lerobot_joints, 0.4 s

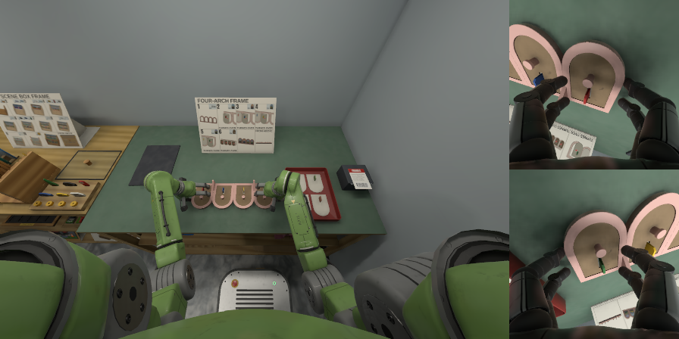R joints -14 -17 33 94 154 108 81, 480 -61 33, 32 22 -92, 13 95 27, 81, tips 18 -49 146, 18 48 147, -18 48 147, -18 -48 147. L joints 21 -26 56 74 55 -111 -64, 480 266 33, 31 -22 -92, -12 96 -27, 81, tips 18 50 147, 18 -48 147, -18 -48 147, -18 48 147. Torso joints 731. Base. Head 0 54. Camera 104 0 758, 58 0 -81, 0 -100 0
{"right_j1.pos": -14.2, "right_j2.pos": -16.9, "right_j3.pos": 32.5, "right_j4.pos": 94.5, "right_j5.pos": 153.5, "right_j6.pos": 107.6, "right_j7.pos": 81.0, "right_grip.pos": 64, "right_thumb_x.pos": 18.0, "right_thumb_y.pos": -49.2, "right_thumb_z.pos": 146.3, "right_index_x.pos": 18.4, "right_index_y.pos": 48.1, "right_index_z.pos": 146.9, "right_middle_x.pos": -18.4, "right_middle_y.pos": 47.8, "right_middle_z.pos": 146.8, "right_ring_x.pos": -18.4, "right_ring_y.pos": -47.6, "right_ring_z.pos": 146.7, "left_j1.pos": 21.3, "left_j2.pos": -26.3, "left_j3.pos": 55.9, "left_j4.pos": 74.3, "left_j5.pos": 54.8, "left_j6.pos": -110.8, "left_j7.pos": -63.7, "left_grip.pos": 64, "left_thumb_x.pos": 18.1, "left_thumb_y.pos": 49.7, "left_thumb_z.pos": 146.8, "left_index_x.pos": 18.4, "left_index_y.pos": -47.6, "left_index_z.pos": 146.9, "left_middle_x.pos": -18.4, "left_middle_y.pos": -47.8, "left_middle_z.pos": 146.6, "left_ring_x.pos": -18.4, "left_ring_y.pos": 47.9, "left_ring_z.pos": 146.7, "t1.pos": 730.7, "forward.pos": 0.0, "left.pos": 0.0, "turn_left.pos": 0.0, "pan.pos": 0.0, "tilt.pos": 54.3}

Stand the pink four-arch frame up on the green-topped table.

{"right_j1.pos": -14.9, "right_j2.pos": -16.6, "right_j3.pos": 32.3, "right_j4.pos": 94.3, "right_j5.pos": 153.7, "right_j6.pos": 107.2, "right_j7.pos": 81.9, "right_grip.pos": 55, "right_thumb_x.pos": 18.9, "right_thumb_y.pos": -45.4, "right_thumb_z.pos": 147.1, "right_index_x.pos": 18.4, "right_index_y.pos": 48.4, "right_index_z.pos": 146.9, "right_middle_x.pos": -18.4, "right_middle_y.pos": 48.1, "right_middle_z.pos": 146.8, "right_ring_x.pos": -18.4, "right_ring_y.pos": -48.3, "right_ring_z.pos": 146.6, "left_j1.pos": 20.6, "left_j2.pos": -26.6, "left_j3.pos": 55.7, "left_j4.pos": 74.5, "left_j5.pos": 54.4, "left_j6.pos": -110.1, "left_j7.pos": -63.0, "left_grip.pos": 55, "left_thumb_x.pos": 18.9, "left_thumb_y.pos": 46.2, "left_thumb_z.pos": 146.5, "left_index_x.pos": 18.4, "left_index_y.pos": -47.9, "left_index_z.pos": 146.9, "left_middle_x.pos": -18.4, "left_middle_y.pos": -48.1, "left_middle_z.pos": 146.6, "left_ring_x.pos": -18.4, "left_ring_y.pos": 48.2, "left_ring_z.pos": 146.7, "t1.pos": 730.2, "forward.pos": 0.0, "left.pos": 0.2, "turn_left.pos": 0.0, "pan.pos": 0.0, "tilt.pos": 54.3}
